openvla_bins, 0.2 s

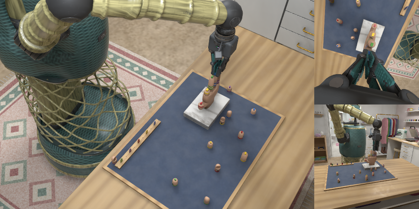R 214 -126 1331, 0 63 78, -82 -45 36, 5. Camera 1168, 1 -62 -79

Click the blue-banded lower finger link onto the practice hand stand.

128 130 131 128 128 128 0
